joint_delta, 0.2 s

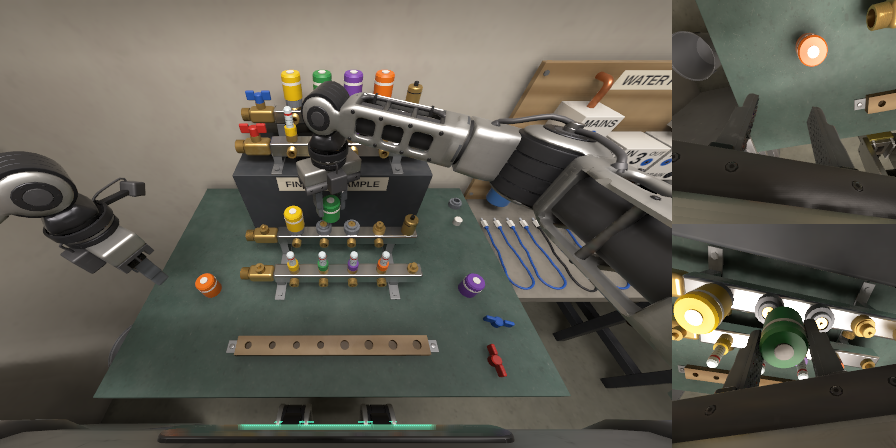R joints 80 9 -82 79 79 -95 44, 464 12 975, 0 -1 -100, 43 -90 1, 41. L joints 94 86 -106 126 83 -80 15, 318 352 953, 0 0 -100, -42 -91 0, 51. Torso joints 462. Base. Head 0 50. Camera 117 0 1331, 64 0 -77, 0 -100 0

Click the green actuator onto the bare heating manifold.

R488471493475487514504490 L500500500500500501500500 B500500500 E500499
